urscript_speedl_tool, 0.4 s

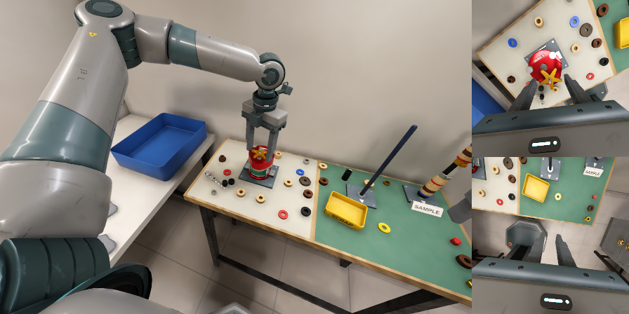R 388 272 149, 0 100 0, 93 0 -37, 29. L 78 400 462, 0 100 0, 71 0 -71, 72. Base. Camera 1319, 0 67 74, 100 0 0

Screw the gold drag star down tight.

speedl(in_tool([0.000, 0.000, 0.000, 0.00, 0.00, 0.00]), a=5) # right
rq_move(198) # right
speedl(in_tool([0.000, 0.000, 0.000, 0.00, 0.00, -0.01]), a=5) # left
rq_move(191) # left
set_base([0.000, 0.000, 0.000])
